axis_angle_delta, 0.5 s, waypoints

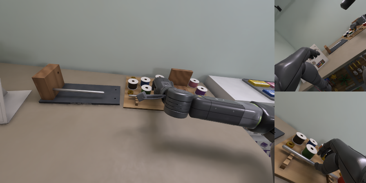R 594 -322 859, 49 -19 -85, 79 -31 53, 24, tips 14 27 124, 21 66 125, 5 67 125, -13 67 122, -27 69 109. L 199 330 1067, 45 -21 -87, -78 37 -50, 96, tips 15 12 123, 21 -106 124, 4 -106 125, -13 -107 122, -28 -104 102. Base. Head -24 20. Camera 238 -38 1174, 71 -39 -59, -39 -91 13

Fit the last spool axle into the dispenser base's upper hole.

right position: 0.0 -0.1 -2.9; rotation: -0.65 0.37 -0.66 0.8; gripper: 2.5; thumb: 0.0 0.0 0.0; index: 0.0 -0.1 0.0; middle: 0.0 0.0 0.0; little: 0.0 0.0 0.0
left position: 0.0 0.0 0.0
base: 0.0 0.0 0.0
